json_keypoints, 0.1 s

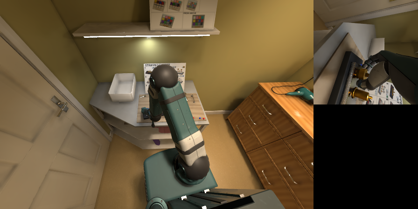R 541 116 70, 54 -35 -76, 56 83 1, 40, tips 15 19 124, 24 74 125, 7 75 125. Base. Head -12 52. Camera 13 157 821, 61 -13 -78, -21 -98 0
{"arm": {"points": [475.2, 158.3, 161.6, 523.7, 90.8, 70.0, 557.4, 140.8, 70.8], "thumb": [15.0, 19.2, 124.4], "index": [24.0, 74.3, 124.9], "middle": [6.7, 74.7, 125.1]}, "base": [0.0, 0.0, 0.000], "head": [-0.211, 0.900]}

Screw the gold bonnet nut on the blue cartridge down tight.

{"arm": {"points": [464.3, 159.9, 153.6, 523.8, 90.6, 70.3, 554.0, 142.1, 70.4], "thumb": [15.1, 18.4, 124.5]}}
